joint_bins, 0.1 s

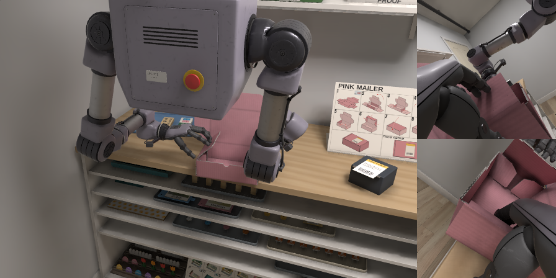R joints 4 -7 96 30 -102 -85, 387 -133 878, -3 -2 -100, -5 100 -2, 70, tips 15 5 125, 24 89 126, 5 90 125, -15 89 121, -37 90 109. L joints -7 15 98 99 -81 -88, 355 103 950, 9 -73 -68, -8 67 -74, 73, tips 15 -8 127, 25 -94 127, 5 -96 126, -15 -98 122, -38 -96 106. Torso joints 680. Base. Camera -786 -328 1593, 85 29 -44, 33 -94 1

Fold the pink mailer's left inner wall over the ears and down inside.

128 128 128 128 128 128 196 128 128 128 128 128 128 128 128 128 128 128 128 128 128 128 128 121 132 112 127 133 75 129 115 124 128 135 127 128 131 128 128 128 128 128 128 128 128 128 128 128
